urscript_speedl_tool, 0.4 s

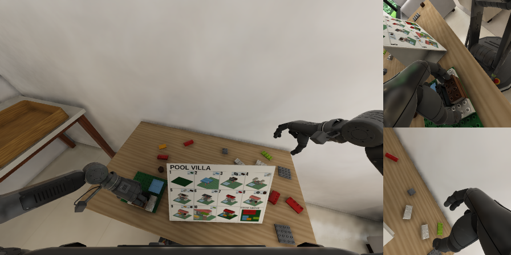R 372 413 299, 0 100 1, -26 -1 97, 69, tips 15 5 125, 24 89 126, 6 89 125, -10 40 66, -22 39 59. L -265 650 156, -7 100 2, -96 -7 27, 68, tips 15 -5 124, 24 -88 125, 7 -89 125, -10 -41 65, -22 -39 59. Base. Head 0 47. Camera 725, 0 73 68, 100 0 0

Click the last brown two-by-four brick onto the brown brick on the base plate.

speedl(in_tool([0.000, 0.000, 0.000, 0.00, 0.00, 0.00]), a=5) # right
rq_move(73) # right
set_thumb([0.000, 0.000, 0.000]) # right
set_index([0.000, 0.000, 0.000]) # right
set_middle([0.000, 0.000, 0.000]) # right
set_ring([0.000, 0.000, 0.000]) # right
set_little([0.000, 0.000, 0.000]) # right
speedl(in_tool([0.000, 0.038, 0.022, -0.13, -0.02, 0.00]), a=5) # left
rq_move(73) # left
set_thumb([0.000, 0.000, 0.000]) # left
set_index([0.000, 0.000, 0.000]) # left
set_middle([0.000, 0.000, 0.000]) # left
set_ring([0.000, 0.003, 0.001]) # left
set_little([0.000, 0.000, 0.000]) # left
set_base([0.000, 0.000, 0.000])
set_head([0.00, 0.00])
